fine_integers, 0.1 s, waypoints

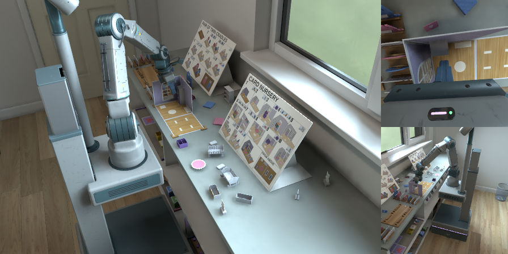R 386 315 806, 24 -1 -97, -4 -100 0, 0. Base. Camera -110 -1229 1710, 29 77 -57, 92 -38 -5
38635,31478,80645,31150,-695,3844,0,0,0,0

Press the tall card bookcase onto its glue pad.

37481,31306,83445,31142,-733,3906,50,-4,5,-4
